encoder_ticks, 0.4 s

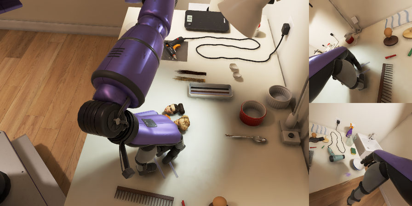R joints 100 9 -87 109 59 -98 97, 657 86 1011, 0 0 -100, 100 0 0, 168, tips 26 -19 216, 37 182 218, 7 183 219, -22 184 213, -49 181 180. L joints 83 58 -98 118 54 -108 144, 624 527 764, 0 0 -100, -13 -99 0, 7, tips 29 -57 195, 31 -104 198, 11 -76 129, -17 -70 115, -37 -68 105. Torso joints 407. Camera 1019 186 1614, -53 43 -73, 63 78 0
3186,2156,1059,3292,2725,937,3150,168,26,-19,216,37,182,218,7,183,219,-22,184,213,-49,181,180,2990,2710,929,3396,2665,822,3689,7,29,-57,195,31,-104,198,11,-76,129,-17,-70,115,-37,-68,105,407

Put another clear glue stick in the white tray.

3186,2156,1059,3293,2724,937,3151,168,26,-18,216,37,182,218,7,183,219,-22,184,213,-49,181,180,2989,2711,929,3397,2664,823,3690,0,30,-63,194,33,-97,196,10,-76,121,-17,-70,108,-35,-69,99,407
